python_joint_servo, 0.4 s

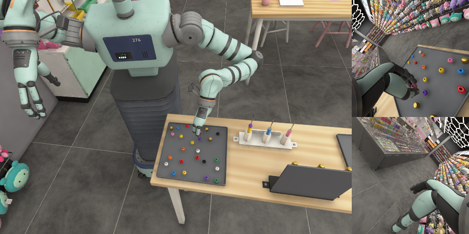R joints 138 56 -89 88 -112 99 -149, 527 -84 1251, 0 0 -100, 100 0 0, 81, tips 13 -10 103, 18 89 104, 3 90 105. L joints 5 60 -4 142 72 -90 55, 368 261 870, 0 0 -100, -94 34 0, 9, tips 12 -28 104, 20 -49 105, 5 -50 105. Torso joints 215. Base. Camera 866 248 1592, -62 -9 -78, -3 100 -9
right.servo_j([2.414, 0.979, -1.561, 1.537, -1.949, 1.719, -2.597])
right.gripper.move(0.081)
right.move_thumb(0.013, -0.010, 0.103)
right.move_index(0.018, 0.089, 0.104)
right.move_middle(0.003, 0.090, 0.105)
left.servo_j([0.079, 1.047, -0.078, 2.486, 1.258, -1.562, 0.966])
left.gripper.move(0.009)
left.move_thumb(0.012, -0.028, 0.104)
left.move_index(0.020, -0.049, 0.105)
left.move_middle(0.005, -0.050, 0.105)
torso.move(0.215)
base.move(0.000, 0.000, 0.000)

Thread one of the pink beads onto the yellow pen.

right.servo_j([2.417, 0.980, -1.561, 1.537, -1.949, 1.722, -2.599])
left.servo_j([0.103, 1.241, 0.170, 2.410, 1.512, -1.643, 1.154])
left.gripper.move(0.006)
left.move_thumb(0.013, -0.030, 0.104)
left.move_index(0.020, -0.047, 0.105)
left.move_middle(0.005, -0.050, 0.104)
